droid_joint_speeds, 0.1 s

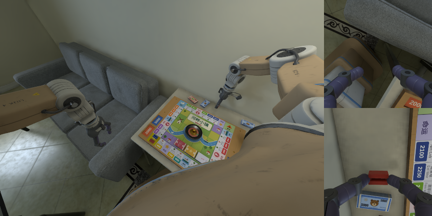R joints 86 67 -123 58 -56 17 -22, 324 -628 61, 1 0 -100, -34 94 0, 25, tips 0 -20 145, 0 21 146. L joints 92 0 -111 69 -70 8 -58, 427 93 116, 0 0 -100, 79 -62 0, 43, tips 0 30 146, 0 -30 147. Torso joints 537. Base. Camera 86 -41 641, 55 -31 -78, -49 -87 0

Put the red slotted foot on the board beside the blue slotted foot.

[0.52, 0.29, 0.16, 1.09, -0.51, -0.55, -0.01, 0.92, 0.000, 0.000, 0.000, 0.000, 0.000, 0.000, 0.00, 0.00, 0.00, -0.01, 0.00, 0.01, -0.01, 0.65, 0.000, 0.000, 0.000, 0.000, 0.000, 0.000, 0.000, 0.000, 0.000, 0.00]
